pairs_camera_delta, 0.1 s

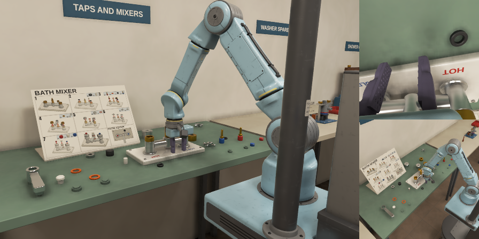R -21 115 1081, -1 98 21, -82 11 -56, 39. Base. Camera 397, 1 -98 -21

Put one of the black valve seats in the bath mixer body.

position x=-31 y=+4 z=-24 rotation rx=+0.0 ry=+0.0 rz=-0.1 | base forward=+0 left=+0 turn_left=+0.0
